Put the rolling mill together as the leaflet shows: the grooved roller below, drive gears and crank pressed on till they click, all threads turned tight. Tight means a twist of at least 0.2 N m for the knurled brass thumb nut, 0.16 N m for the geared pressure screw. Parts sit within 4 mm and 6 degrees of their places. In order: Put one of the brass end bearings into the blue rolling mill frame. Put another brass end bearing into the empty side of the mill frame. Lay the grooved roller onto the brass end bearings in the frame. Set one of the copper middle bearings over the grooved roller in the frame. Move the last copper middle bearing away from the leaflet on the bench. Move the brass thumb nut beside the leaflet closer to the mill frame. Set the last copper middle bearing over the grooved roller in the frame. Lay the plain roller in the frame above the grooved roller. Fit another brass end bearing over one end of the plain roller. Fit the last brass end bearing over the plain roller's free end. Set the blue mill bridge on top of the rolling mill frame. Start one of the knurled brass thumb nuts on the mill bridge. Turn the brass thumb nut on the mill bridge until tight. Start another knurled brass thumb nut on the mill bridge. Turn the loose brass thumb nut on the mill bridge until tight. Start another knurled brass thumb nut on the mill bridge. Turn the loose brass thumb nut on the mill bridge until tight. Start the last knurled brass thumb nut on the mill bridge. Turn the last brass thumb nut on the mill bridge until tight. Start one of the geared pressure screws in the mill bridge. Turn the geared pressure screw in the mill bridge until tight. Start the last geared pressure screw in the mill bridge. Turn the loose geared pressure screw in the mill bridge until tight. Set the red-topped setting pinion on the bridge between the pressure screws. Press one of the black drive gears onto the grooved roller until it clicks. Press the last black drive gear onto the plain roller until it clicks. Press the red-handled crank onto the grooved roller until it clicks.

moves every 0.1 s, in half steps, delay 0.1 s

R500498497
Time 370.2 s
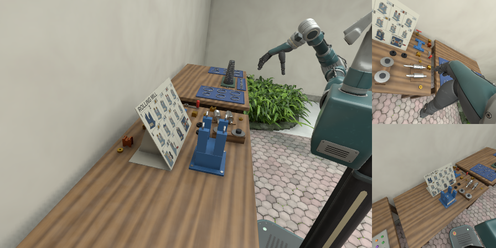C528 R615553510501600500418501557096t515488623i521606624m504606625r487607622l472604602e700547522

Rm500498500
Ri498500500m500481499r500489501l500498501
Ri496500500m500456485r500458494l502476507
Ri495500500m502444462r502436467l506446496
Rm502457456r503448447l507438468
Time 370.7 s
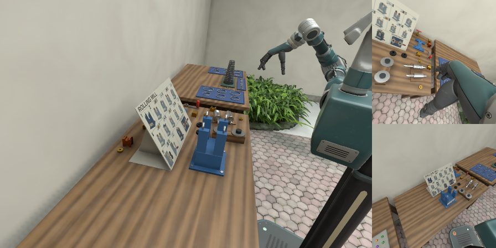C528 R615553510501600500418501557086t515488623i518605624m504574618r487579621l473590608e700547522

Ri498500500m502481468r502475456l504461454
Rl502488462
Rm500499494
Rm500500495r500501495l501500494
